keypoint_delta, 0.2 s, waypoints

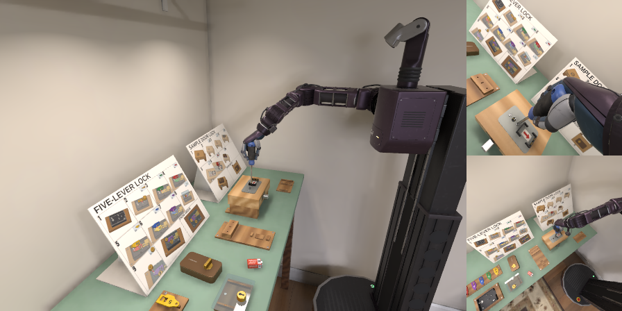R 68 416 1031, 1 99 -11, -99 2 11, 20, tips 11 20 104, 20 53 105, 6 52 105, -8 36 47, -18 35 43. Base. Camera 652, -1 37 93, 100 2 0

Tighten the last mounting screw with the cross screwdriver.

R512503495458501492507500523t501516496i498491497m499492497r500499500l501499501 B500499501
